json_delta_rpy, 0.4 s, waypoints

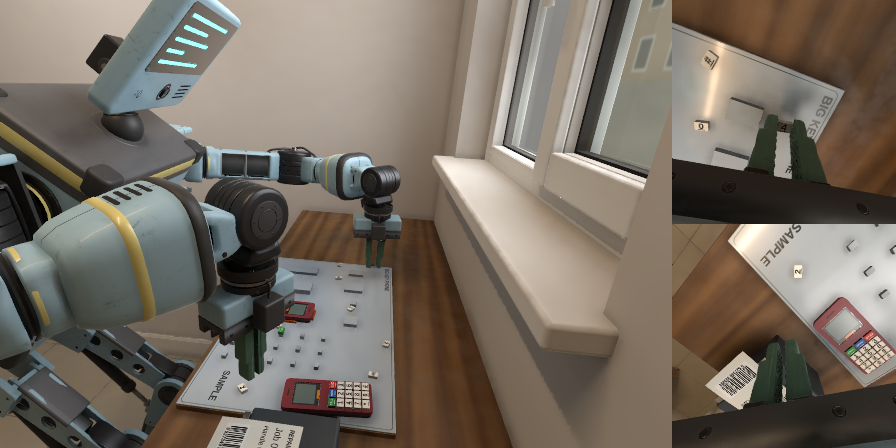R 477 -289 114, 0 0 -100, 52 86 0, 6. L 633 198 46, 0 0 -100, 99 12 0, 14. Base. Camera 613 -682 460, -8 94 -34, 99 10 4

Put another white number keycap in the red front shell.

{"right": {"position": {"x": 0.2, "y": 0.2, "z": 0.0}, "grip": 0.07}, "left": {"position": {"x": -59.2, "y": -52.3, "z": 9.4}, "rotation": {"roll": 0.0, "pitch": 0.1, "yaw": -26.8}, "grip": 0.09}, "base": {"forward": -0.1, "left": -0.2, "turn_left": 0.0}}
